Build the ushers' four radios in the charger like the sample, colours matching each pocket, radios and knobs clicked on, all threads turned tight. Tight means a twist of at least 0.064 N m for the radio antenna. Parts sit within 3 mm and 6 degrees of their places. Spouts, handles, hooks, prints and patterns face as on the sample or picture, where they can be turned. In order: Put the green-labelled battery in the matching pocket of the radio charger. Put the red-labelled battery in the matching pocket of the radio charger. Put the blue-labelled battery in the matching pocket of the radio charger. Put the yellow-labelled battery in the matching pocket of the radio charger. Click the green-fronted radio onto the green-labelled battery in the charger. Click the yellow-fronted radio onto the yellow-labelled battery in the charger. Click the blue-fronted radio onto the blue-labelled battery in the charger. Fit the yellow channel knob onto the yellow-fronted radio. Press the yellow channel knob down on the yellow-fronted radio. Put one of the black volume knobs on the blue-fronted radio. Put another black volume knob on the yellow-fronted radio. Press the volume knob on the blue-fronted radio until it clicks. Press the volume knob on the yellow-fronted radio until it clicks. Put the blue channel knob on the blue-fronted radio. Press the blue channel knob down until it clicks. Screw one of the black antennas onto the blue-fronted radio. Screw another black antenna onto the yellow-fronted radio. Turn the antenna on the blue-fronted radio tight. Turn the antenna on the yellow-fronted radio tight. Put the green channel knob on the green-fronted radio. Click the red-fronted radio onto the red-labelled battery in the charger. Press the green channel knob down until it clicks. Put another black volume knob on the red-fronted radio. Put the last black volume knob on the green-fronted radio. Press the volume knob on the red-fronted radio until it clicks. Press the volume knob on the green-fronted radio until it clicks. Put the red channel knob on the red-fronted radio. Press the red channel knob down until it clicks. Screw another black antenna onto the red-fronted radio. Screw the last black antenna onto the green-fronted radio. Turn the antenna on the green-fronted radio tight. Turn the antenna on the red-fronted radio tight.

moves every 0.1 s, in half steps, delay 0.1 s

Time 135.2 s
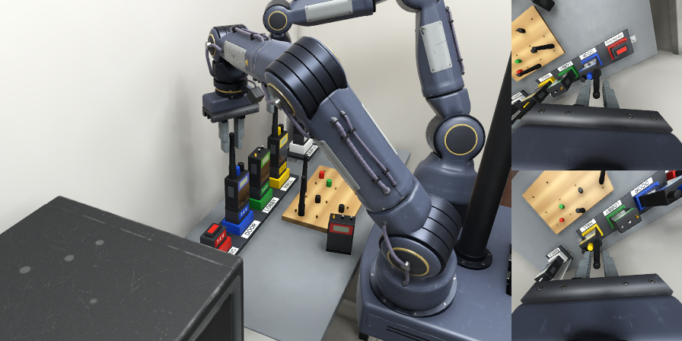C531 R514635539500600500430500429022e591559534 L488635488500600500425499434022e520566417

hold
hold
R502498500500500500478 L500500498500502500478
hold
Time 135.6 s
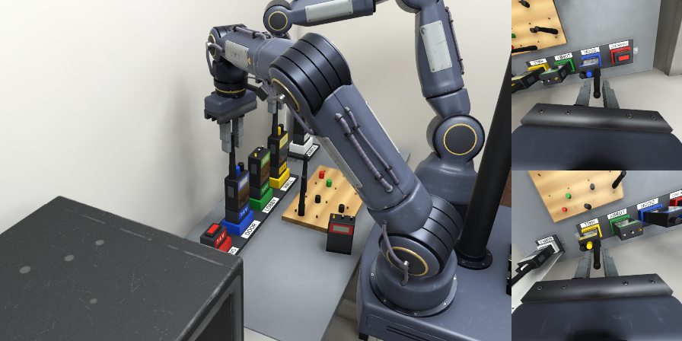C531 R514635539500600500438500422022e591560534 L488635488499600501432500426022e521566417

hold
hold
hold
hold
